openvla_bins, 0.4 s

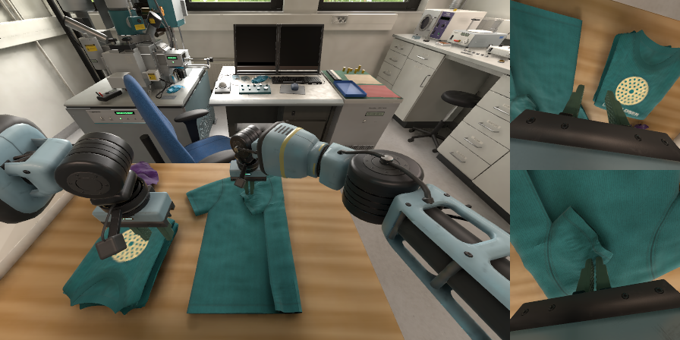R -20 71 633, 1 71 70, -100 0 1, 6. L -215 141 398, 0 71 71, -100 0 0, 39. Base. Head 0 45. Camera 518, 0 -71 -70

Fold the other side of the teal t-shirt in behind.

107 130 129 128 128 128 18 100 110 142 128 128 128 91 128 128 128 128 128
